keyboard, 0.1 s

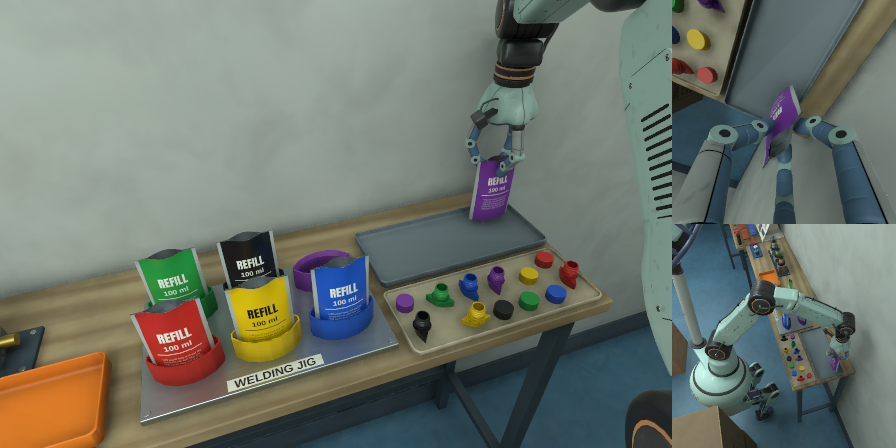R 270 401 686, 0 100 -1, -26 1 97, 24, tips 0 -20 147, 16 10 146, -17 11 145. Camera 523, -3 61 79, 100 4 0

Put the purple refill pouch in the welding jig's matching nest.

> a10 r5 s6 x15 index 1 -1 0 middle -1 -1 1
